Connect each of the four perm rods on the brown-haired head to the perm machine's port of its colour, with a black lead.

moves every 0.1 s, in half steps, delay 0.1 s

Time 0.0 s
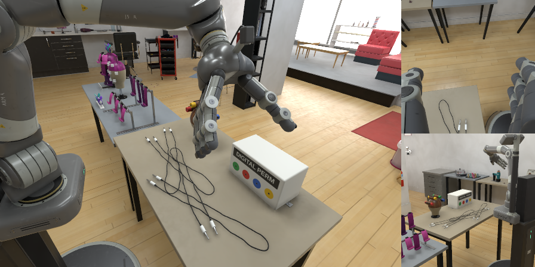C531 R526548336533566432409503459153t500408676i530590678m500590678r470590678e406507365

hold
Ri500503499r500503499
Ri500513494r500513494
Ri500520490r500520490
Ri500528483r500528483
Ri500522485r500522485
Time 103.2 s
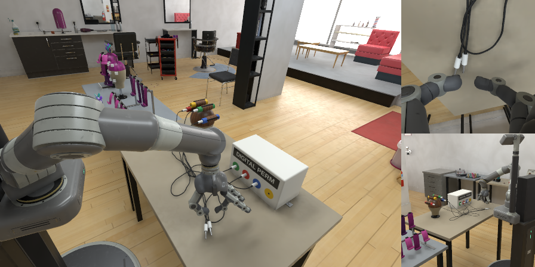C531 R518661377509598482598495520019t500478658i530624657m500520660r470624657e449545330

R508548461500494500500
R507544472
R505538484
R501532491
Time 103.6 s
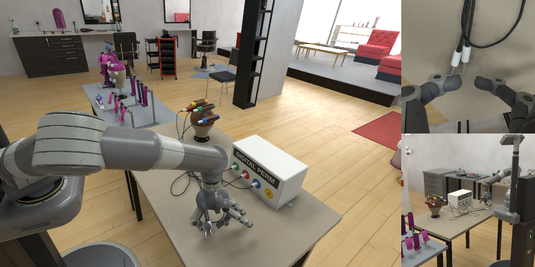C531 R520671369509598483597495523019t500478658i530624657m500520660r470624657e450551326

R499528498
R498522501
R500516500
R500508500
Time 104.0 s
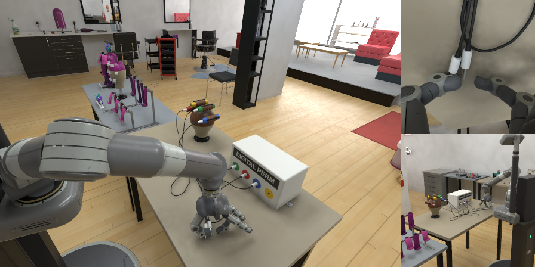C531 R520677369509598483597495523019t500478657i530624657m500520660r470624657e452554325

Rt500500501
hold
hold
Rt500499502
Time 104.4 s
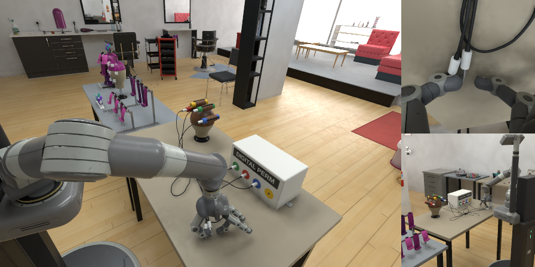C531 R520677368509598483597495523018t500479657i530624657m500520660r470624657e452555326

R500504500t500504501m500495500
R500506500
Rm500495500
Rt500503501m500495500
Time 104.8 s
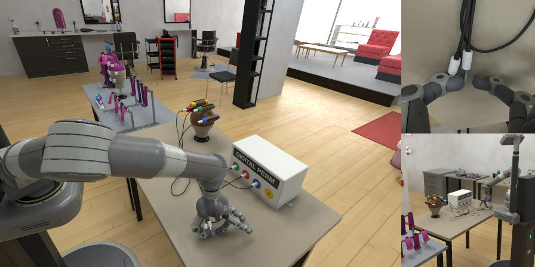C531 R520677368509598483597495523010t500483657i530624657m500516660r470624657e453555326

Rm500495500
Rt500502501m500495500
Rt500503501m500495500
Rt500503501m500495500
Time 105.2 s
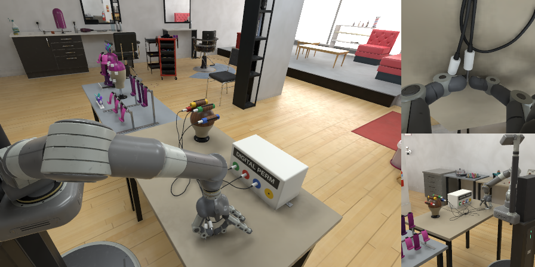C531 R520677368509598483597495523002t500486657i530624657m500511660r470624657e453555326

Rt500503501
Rt500500499i500500501m500497498
R500502500t500503497i500497503m500492494r500497502
R509494497499498498500t500506496i500493506m500487491r500493506e498502494
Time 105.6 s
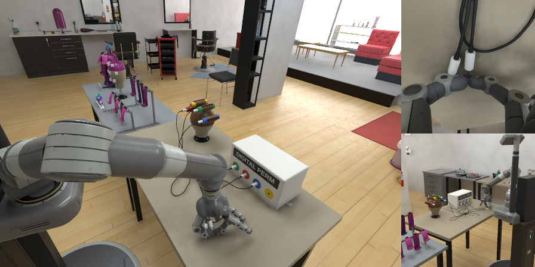C531 R520677368509598483597495523000t500487658i530625657m500509661r470624657e453555326

R520484491499494498500t500507496i500493506m500487491r500492506
R535486484500488500500t500505497i500492506m500490494r500492506
R547492477500482500500t500503498i500492506m500493496r500492506
R553500475500478500500t500504498i500492506m500492496r500492505
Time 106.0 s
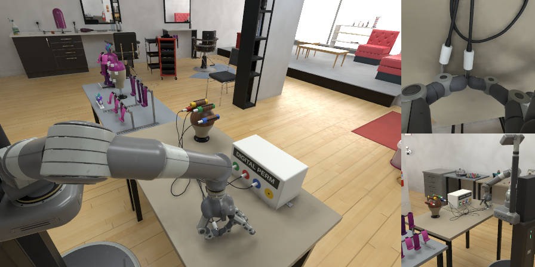C531 R526675366510598483595495529000t500487658i530616664m500509660r470615665e453555325

R551504476500480500500t500505497i500492505m500491495r500492505
R542510481502486499500t500506497i500492505m500490494r500492505
R531514487499490498500t500505497i500492505m500491495r500492505
R516510492i500492505m500492496r500492505
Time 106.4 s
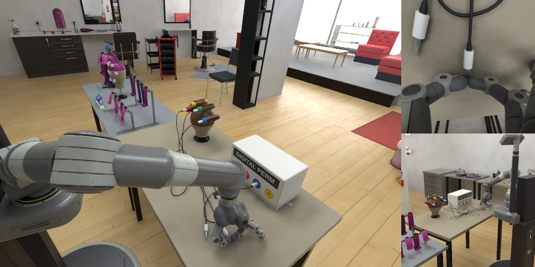C531 R536676361512598485591495542000t500487658i530607670m500509660r470606671e455560325

Ri500492505m500491495r500493504
Rt500506497m500490494
R499506498499502503500t500507496i500494503m500489493
Rt500508495i500496502m500487492
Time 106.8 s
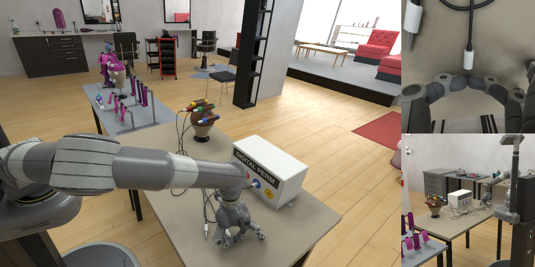C531 R537676361515598486590493544000t500487658i530603672m500509660r470598675e455560324

Rt500506496i500497502m500490494
Rt500502499i500499501m500496498
Rt500499500i500500501m500501500
Rt500497500m500502500
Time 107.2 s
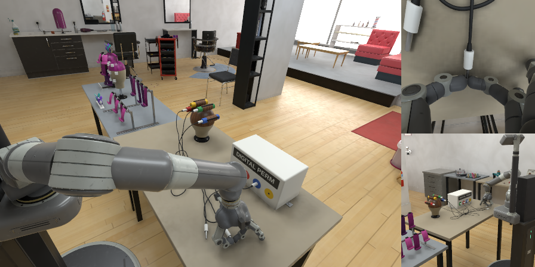C531 R537677361515598486590493544000t500487658i530604672m500509660r470598675e455561324

Rt500496500i500501499m500504500
R499506498t500495500i500495502m500505500
Rt500493500i500506495m500509500r500513492
Rt500495500i500515489r500520487
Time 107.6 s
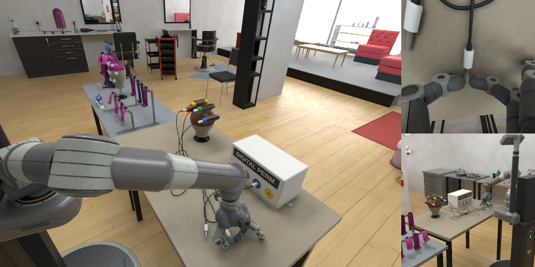C531 R537676361515598487590492544007t500482658i530603674m500513660r470598675e455561324

Ri500522483r500520487
Ri500520484r500515489
Rr500509493
Ri500507494
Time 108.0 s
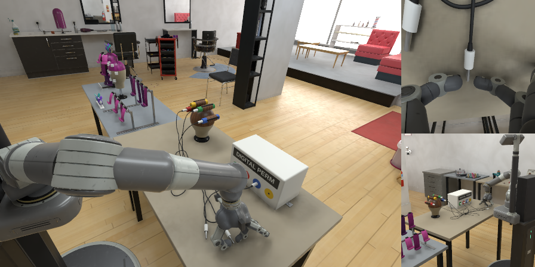C531 R537677361513598485590494543018t500479658i530618663m500519661r470620661e455561324

R500496500i500506495r500503497
R500486500e497498497
R499472504r500501499e493490498
R492456520e492474507
